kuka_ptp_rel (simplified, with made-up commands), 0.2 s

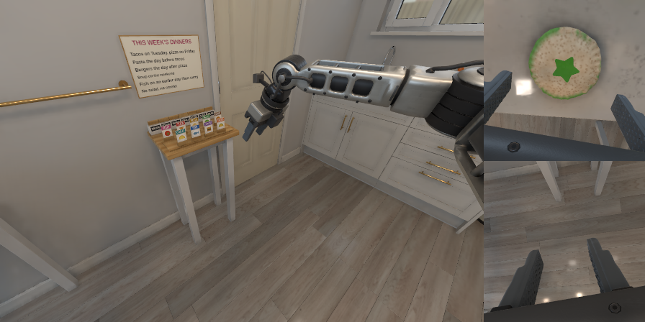R joints 105 45 -100 85 -86 64 14, 593 -209 1115, 43 21 -88, 44 -90 0, 50. L joints 83 82 -100 48 -80 77 69, 329 694 952, 0 1 -100, 97 23 0, 110. Torso joints 479. Base. Head -17 36. Camera 124 -26 1368, 78 -24 -58, -30 -95 0

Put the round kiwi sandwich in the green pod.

R: PTP_REL {A1 -0.01, A2 -0.03, A3 0.00, A4 -0.05, A5 0.01, A6 0.00, A7 -0.02}
L: PTP_REL {A1 -0.54, A2 -0.61, A3 -0.04, A4 -1.47, A5 1.13, A6 -0.15, A7 -0.67}
